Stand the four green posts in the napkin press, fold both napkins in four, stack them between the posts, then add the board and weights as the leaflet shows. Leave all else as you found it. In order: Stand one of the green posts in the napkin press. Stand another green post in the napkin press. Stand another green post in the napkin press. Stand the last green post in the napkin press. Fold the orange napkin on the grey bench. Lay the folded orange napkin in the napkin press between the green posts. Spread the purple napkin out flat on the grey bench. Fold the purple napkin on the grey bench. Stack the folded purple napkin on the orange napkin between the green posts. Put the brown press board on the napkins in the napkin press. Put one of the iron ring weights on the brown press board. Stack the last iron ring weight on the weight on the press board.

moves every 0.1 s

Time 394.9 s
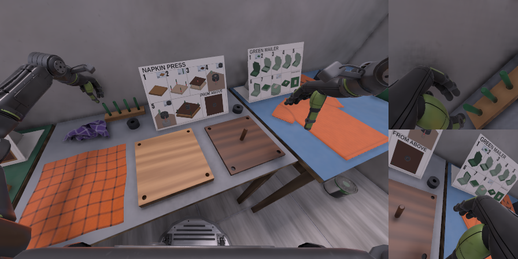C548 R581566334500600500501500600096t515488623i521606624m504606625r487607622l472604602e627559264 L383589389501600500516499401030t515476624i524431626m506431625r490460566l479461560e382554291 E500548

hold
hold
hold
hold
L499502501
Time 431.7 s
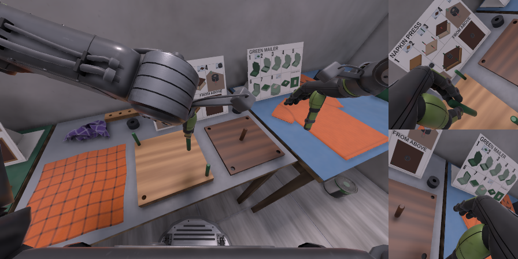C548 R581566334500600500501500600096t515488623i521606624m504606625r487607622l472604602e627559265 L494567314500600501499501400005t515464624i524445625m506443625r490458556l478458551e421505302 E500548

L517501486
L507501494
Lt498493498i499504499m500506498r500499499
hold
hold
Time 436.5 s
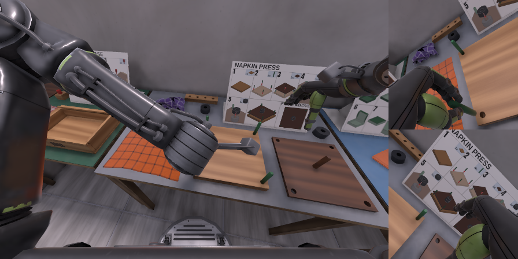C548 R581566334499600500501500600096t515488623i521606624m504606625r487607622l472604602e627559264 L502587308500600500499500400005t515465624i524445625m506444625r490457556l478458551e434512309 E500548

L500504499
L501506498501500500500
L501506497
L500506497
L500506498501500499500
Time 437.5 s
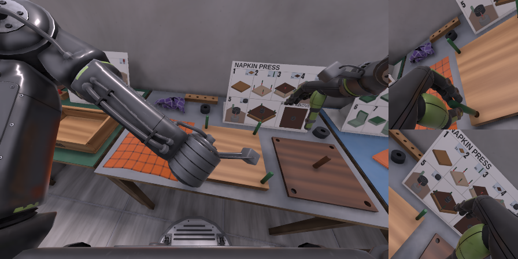C548 R581566334499600500501500600096t515488623i521606624m504606625r487607622l472604602e627559264 L503591307502600502499502400005t515465624i524445625m506444625r490457556l478458551e438513310 E500548

L499505499
L499505499
L500504499
L499504499
L499503499
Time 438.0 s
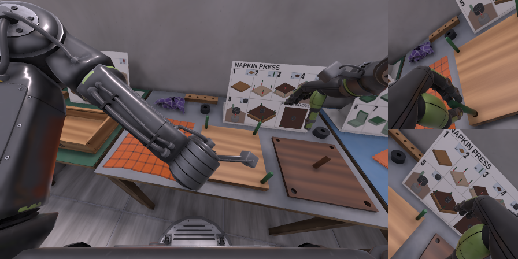C548 R581566334499600500501500600096t515488623i521606624m504606625r487607622l472604602e627559264 L503594307502600502499502400005t515465624i524445625m506444625r490457556l478458551e439515311 E500548

L499503499
L499503499
L499503499
L499503499
L499504499
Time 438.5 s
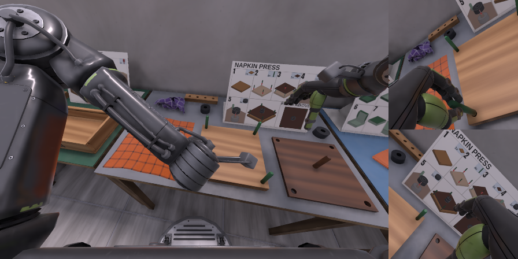C548 R581566334499600500501500600096t515488623i521606624m504606625r487607622l472604602e627559264 L503595307502600502499502400005t515465624i524445625m506444625r490457556l478458551e440515311 E500548

L499505499
L499506499
L499506499
L499506499
L499506499
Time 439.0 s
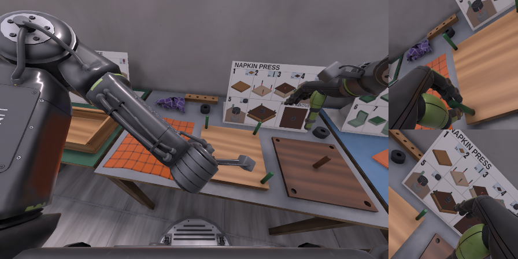C548 R581566334499600500501500600096t515488623i521606624m504606625r487607622l472604602e627559264 L503598307502600502499502400005t515465624i524445625m506444625r490457556l478458551e441517312 E500548

L499506500
L499506500
L499504499
L499502499
L499501499
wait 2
Lt499490497i499501500m500506498
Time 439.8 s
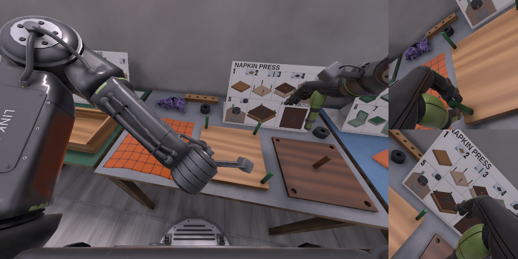C548 R581566334499600500501500600096t515488623i521606624m504606625r487607622l472604602e627559264 L503599307502600502499502400005t515465624i524445625m506444625r490457556l478458551e441518313 E500548

Lt498502500i501488503m501498500r500501502
Lt499519503i501478504m501483503r500506523l503507511
Lt499534502i501459501m500461502r497485557l502502537
Lt502541499i498467499m498458501r496450564l497473555
Li497478497r496432542l488436541
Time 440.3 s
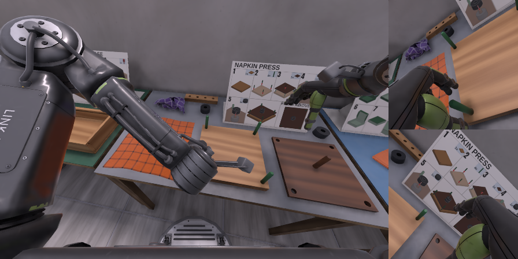C548 R581566334499600500501500600096t515488623i521606624m504606625r487607622l472604602e627559264 L503599307502600502499502400071t514494627i524407628m506410628r488447611l480462588e441518313 E500548

Lt501518496i497487496m498487498r500447511l492435515
Lm499493498l497465498
Lr501492498l501489495
Ll500495497
hold
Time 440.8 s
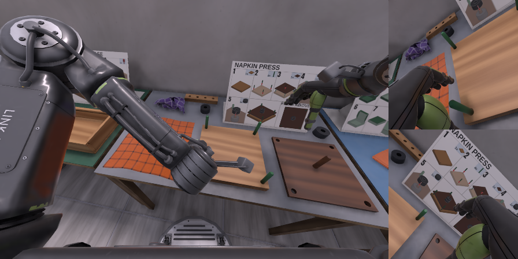C548 R581566334499600500501500600096t515488623i521606624m504606625r487607622l472604602e627559264 L503599307502600502499502400096t515512623i521399626m504394625r488394622l472399604e441518313 E500548

hold
R491504500t500511501i500489501m500488500r500488500l500491504 L499486499t500484502i500509500m500512500r500512500l501508504
R480509501500501500500 L497474500
R464516503500502500500t500513501i500487501m500488500r500489500l500493504 L484479508500501500500t500486501m500512500r500511500
R451522504500503500500t500512500i500489500m500488500r500489500l501493503 L468492517500502500500t500491499i500508499m500512500r500511500l500507503e454494490
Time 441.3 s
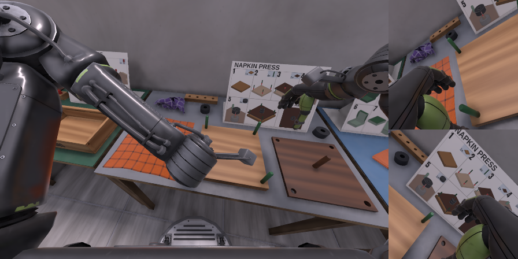C548 R575569334499600500502500600082t515498624i521595625m504596625r488596622l472596606e624562270 L502592308502600503499503400077t515498625i521408626m504404625r488404622l472403606e435514310 E500548

R443525506500504499500t500512500i500489500m500488500r500488500l501486503e475510542 L455504525499503500500t500491499i500510499m500512500r500512500l500513503e440503487
R442526506500504499500t500512500i500490500m500488500r500489500l501489502e474501541 L448510530499503501500t500496500i500511500m500512500r500511500
R443525505500503500500t500503500i500500499m500499500r500495500e474493538 L446513531500503501500t500495500i500505500m500505500r500505500l500508501
R444525504500503500500t500507500i500498500m500499500r500496500l500498500e470490538 L447513531500504500500t500499500i500501500m500500499r500504500l500503500
R444525505500504500500t500499500m500499500e465490539 L447512530500504500500t500494500i500502500m500500499
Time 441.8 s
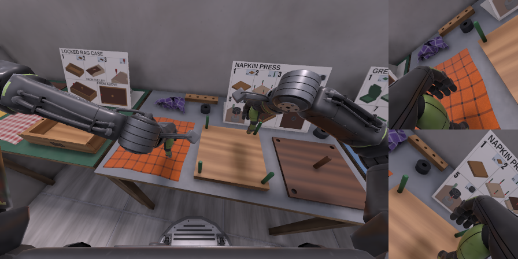C548 R543583337500600500509500600057t515512625i521584625m504584625r488582622l473584609e610563292 L476596324501600501492501400055t515489624i521419625m504418625r488418622l472417609e401521300 E500548

R444526505500504500500t500504500i500496500m500496500e460492538 L446512531500503501500t500497500i500502500m500502500
R444527505500503500500t500501500i500497500e456492535 L446513532500503501500m500502500
R444526505500503501500t500504500m500499500e452496532 L446513532500504501500m500502501e461526464
R444526505500503501500t500500499m500499500e449495528 L446512531500504501500e467528466
R444526505500503500500t500499500e446498524 L447513530500504501500
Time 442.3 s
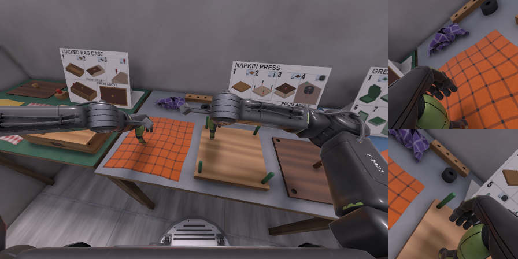C548 R516596340500600499514501599049t515516625i521580625m504580625r488580622l473582609e586560310 L450602340500600500486500401050t515486624i521421625m504420625r488420622l473418609e378534281 E500548

R445525506500504500500e444504519 L448512531500504500500e483519477
R448526505e445510513 L450513530500503501500
R458527503501502501500 L458516525501502501500
R471527502501502501500 L470518518501502501500
R486527501 L484522509
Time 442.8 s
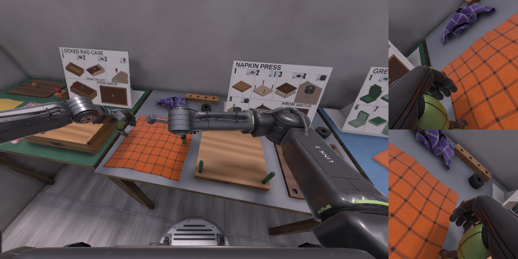C548 R490609343500600499519501598050t515514624i521580625m504579625r488580622l473582609e562565316 L424609355500600499481499402050t515486624i521421625m504420626r488420622l473418609e373541274 E500548

R496526500 L496525502
R500517499 L501517500
R501506499500500500500
L501500499
hold
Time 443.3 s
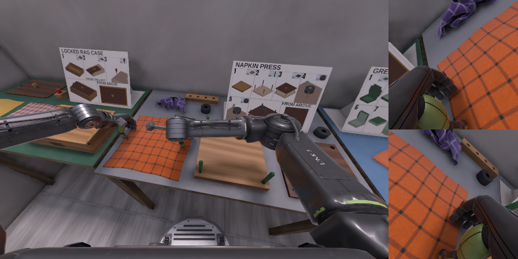C548 R487617343500600499520501598050t515514624i521580625m504579625r488580622l473582609e560569316 L421617357499600499480499402050t515486624i521421625m504420626r488420622l473418609e373543275 E500548

hold
hold
R502500500 L502500499
R503500500 L503500499
hold
hold
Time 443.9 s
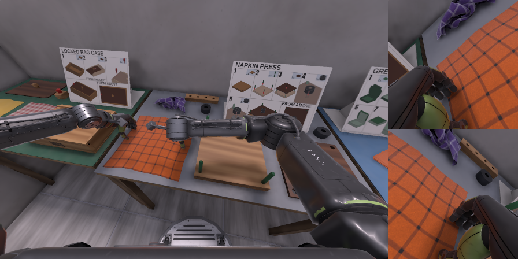C548 R488617344500600499520501598050t515514624i521580625m504579625r488580622l473582609e561569316 L422617357499600499480499402050t515486624i521421625m504420626r488420622l473418609e373543276 E500548

L501500499
hold
R499502497 L500501498
R496503494 L500503495
R496505493 L500504494
R498505496 L500504496
R500505498 L501504498
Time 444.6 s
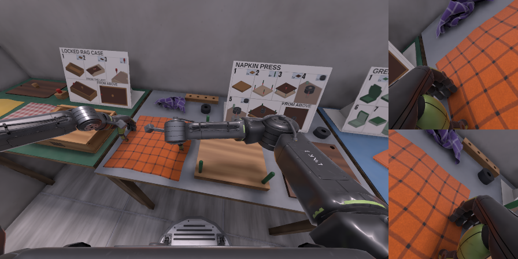C548 R486619342500600499520501598050t515514624i521580625m504579625r488580622l473582609e559570315 L422618356500600499480499402050t515486624i521421625m504420626r488420622l473418609e373544275 E500548

R501505499 L501505499
R501505499 L501504500
L501502500
Rm500501500
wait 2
Rt500501500 L501502499m500499500
Rm500501501 L501503499
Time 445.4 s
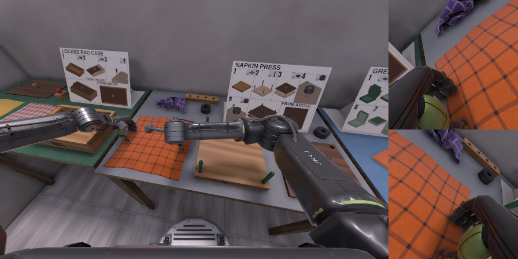C548 R486619342500600500520500598050t515514624i521579625m504579625r488580622l473582609e559570316 L422619356499600500480500402050t515486624i521421625m504421625r488420622l473418609e373545275 E500548

L501504499
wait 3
Rt500505500i500495500m500495500r500495500l500495500 Lt500495500i500505500m500505500r500505500l500505500
hold
Ri500495500r500495500l500495500 L500505499i500505500r500505500l500505500
Rt500505500i500495500m500495500r500495500l500495500 Lt500495500i500505500m500505500r500505500l500505500
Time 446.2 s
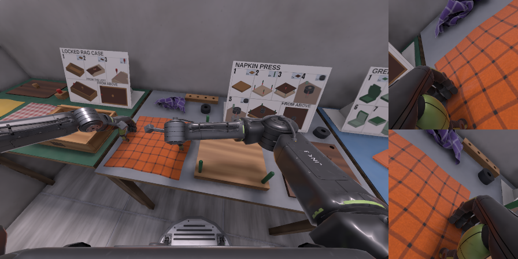C548 R486619342500600500520500598043t515517625i521575625m504575625r488575622l473577609e559570316 L422620356500600500480500402044t515484624i521425625m504426625r488425622l472423609e373545276 E500548

Ri500495500m500495500r500495500l500495500 Li500505500m500505500r500505500l500505500
Rt500505500i500495500r500495500l500495500 Li500505500r500505500l500505500
R501506499t500505500i500495500m500495500r500495500l500495500 L500504499t501495500i500505500m500505500r500506500l500505500
Rt500505500i500495500m500495500r500495500l500495500 Lt501494500i500505500m500505500r500506500l500505500
Rt501506500i500495500r500495500l500495500 Li500505500r500506500l500505500
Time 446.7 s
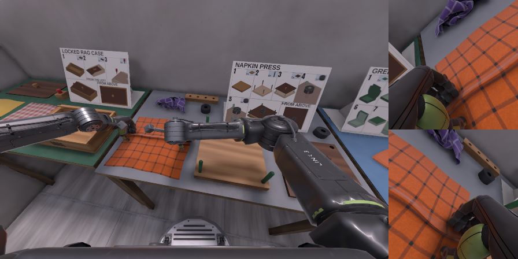C548 R486619342500600500520500598034t514520625i521569625m504568625r488568622l473570609e559570316 L422619356500600500480500402034t515481625i521431626m504433625r488433622l472431609e373545276 E500548

R502505499t501506500i500495500m500495500r500495500l500495500 L500505499t500494500i500506500m500505500r500506500l500505500
Rt501507500i500495500m500495500r500495500l500495500 Lt500493500i500506500m500505500r500506500l500505500
Rt501507499i500495500m500495500r500495500l500495500 Li500506500r500506500l500505500
Rt500508499i500495500m500495500r500494500l500495500 Lt500492500i500506500m500505500r500506500l500505500
Ri500494500m500495500r500494500l500495500 Lt501492499i500506499m500505500r500506500l500505500
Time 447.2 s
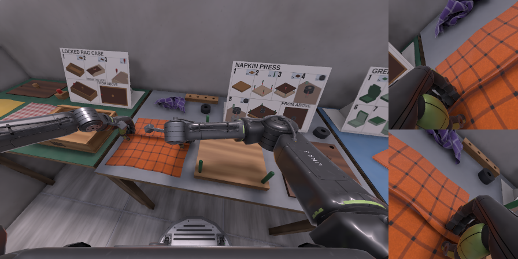C548 R486619342500600500520500598017t515529624i521562626m504560625r488559622l472561609e559570316 L422619356500600499480499402021t514476625i521440626m504440625r488443622l472439609e373545276 E500548

Rt500505500i500494500m500495500r500494500l500495500 L500504500t501491499i500506499m500505500r500506500l500505500
Rt500504500i500494500m500495500r500494500l500495500 Lt501491499i500506500m500505500r500506500l501505500
Rt500504500i500494500m500495500r500494500l500495500 Lm500505500r500506499l501505500
Rt500505500i500494500m500495500r500494500l500495500 L500504499t500494500i500504500m500505500r500506499l500505500
Rt500505500i500494499m500495500r500494500l500495500 Lt500495500i500505499m500505500l500505500
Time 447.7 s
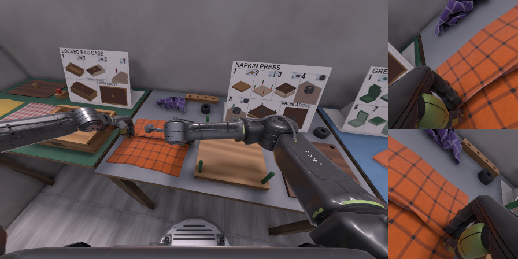C548 R486619342500600500520500598003t515535624i521554626m504552626r487550622l472553609e559570316 L422619356500600500480500402004t515467625i521448625m504448625r488452621l472447609e373545275 E500548

Rt500505500i500493499m500495500l500495500 Lt500494500i500505499m500505500r500502500l500505500
Rt500506500i500494499m500494500 L500505499t500493500m500505500
Rt500503500i500496499m500499500 Lt500493500i500504499
Rt500508498i500496499m500497499 L500505499
Rt501514496i500494498m501495498 L500505499t501491497m500502499
Rt501517495i499492497m501494498 Lt501486495i499506498m500504498
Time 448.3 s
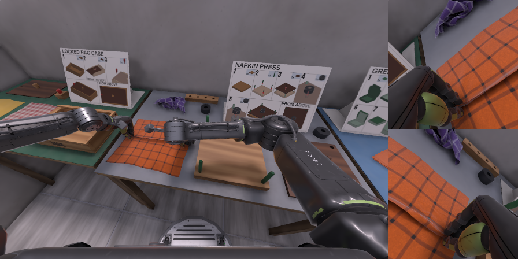C548 R486619342500600500520500598000t515535625i522550626m504550626r488547622l472549609e559570316 L422619356500600500480499402000t515464626i522450625m504452626r488453621l472451609e373545276 E500548

Lt501483494i499508497
hold
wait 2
R501490502 L501489502
R501475506 L502473505
R500465508m500494497 L503463507500501500500
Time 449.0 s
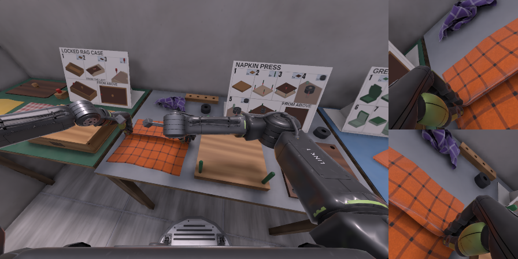C548 R486612344500600499520501598000t516537625i521550626m504549626r488547622l472549609e559568316 L422612357500600499480499402000t516463625i522450625m504454625r488453621l472451609e373543275 E500548

R501463507e497474505 L503462507e501485500
R501464510e498465505 L504463509e504484504
R502465515e499465504 L505464513e505485506
R504468520e499473502 L505467519e509486512
R505469526e500479501 L506468526
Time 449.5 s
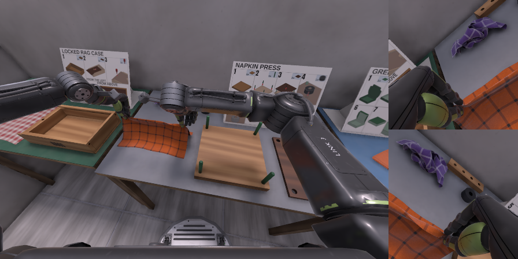C548 R487594352501600499520501598000t516537625i521550626m504548626r488547622l472549609e559553318 L424593365500600499479499402000t516463625i522450625m504454625r488453621l472451609e376536278 E500548

R506471532e498481500 L507471531500499500500e509491511
R507472536500499500500 L507472534e520487525
R507472538 L507473536500499500500e525485528
R508472538 L508471537e527487528
R508475536501499501500 L508474534e527492526
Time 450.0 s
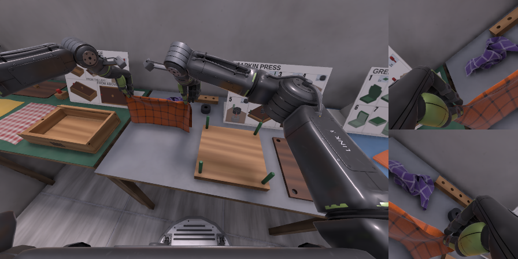C548 R490580370501600498520501598000t516537625i521550626m504548626r488547622l472549609e556544318 L427580382500600499481499402000t515463625i522450625m504454625r488453621l472451609e387529291 E500548

R506477531 L507478530e526493523
R505484522 L505484521
R503490513 L503490512501499500500
R502496505 L501496505
hold
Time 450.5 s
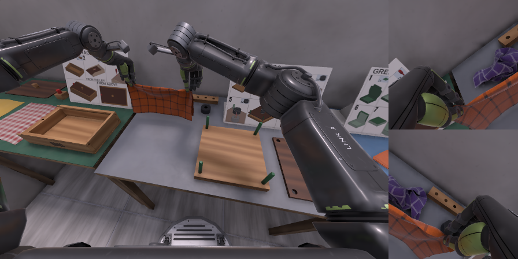C548 R491572381500600499519501598000t516537625i521550626m504548626r488547622l472549609e552540317 L429572393500600499481499402000t515463625i522450625m504454625r488453621l472451609e396527298 E500548

hold
hold
hold
hold
hold
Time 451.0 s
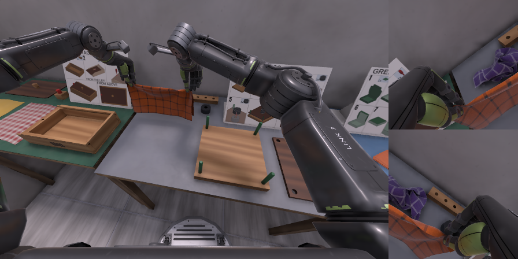C548 R491572381500600499519501598000t516537625i521550626m504548626r488547622l472549609e552540317 L429572393500600500481500402000t515463625i522450625m504454625r488453621l472451609e396527298 E500548

L500500498
hold
hold
hold
hold
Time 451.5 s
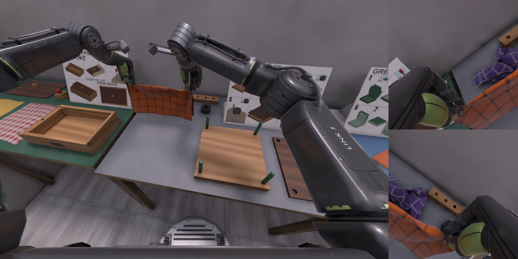C548 R491572381500600499519501598000t516537625i521550626m504548626r488547622l472549609e552540317 L429572393500600500481500402000t515463625i522450625m504454625r488453621l472451609e395527298 E500548

hold
hold
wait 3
R500506492501500499500 L500505492501500500500
R499512483503500499500 L499512484503500500500
R497521472505500499500 L496520472505499500500
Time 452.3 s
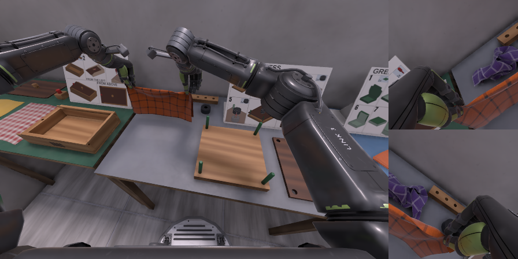C548 R491574379501600500519499598000t516537625i521550626m504548626r488547622l472549609e554541317 L428574391500600501481501402000t515463625i522450625m504454625r488453621l472451609e392528295 E500548

R495528464507500499500 L494527463506499499500
R494532459507500499500 L494531458507500499500
R494533459507500499500e506515500 L494533458507500499500e470514463
R494533459507500498500e502513501 L495533459507500498500
R494533460507500498500 L495533459507500498500
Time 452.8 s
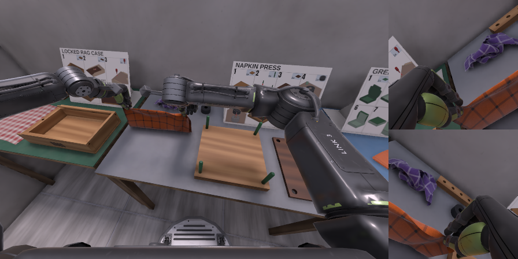C548 R488589361503599514518486597000t516537625i521550626m504547626r488547622l472549609e559550318 L425588372502599513482513402000t515463625i522450625m504454625r488453621l472451609e375536277 E500548

R493534460506500498500 L494534459506500499500
R494532461506500499500 L494532461506501499500
R495529464505500499500 L495529465506501499500
R495526469504500499500 L496525469505500500500
R496523472504500499500e483511498 L496522472504500500500
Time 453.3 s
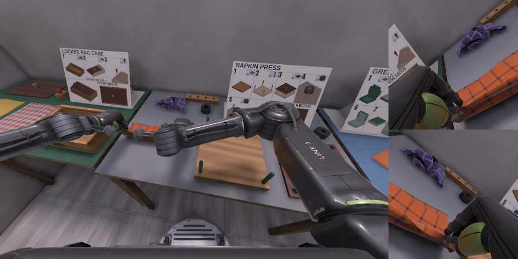C548 R485605341505597525518475595000t516537625i521550626m504547626r488547622l472549609e554561318 L422604353505597525482525405000t515463625i522450625m504454625r488453621l472451609e367548258 E500548

R496522473504500499500 L496521474504500499500
R496521474504500499500 L496522474504500499500
R497520475504500499500r500501500e483510497 L497521475503500500500i498507497r500499500
R498513482t500507497i500499500m500504500r499507501l499506501e486500499 L498513482502500500500t500492497i499500500m500496500r499493501l498494501
R499506490t499493499i501515502m500512500r499516501l498515501e490494500 L499505490t500507499i500486501m500488500r499483501l498484501
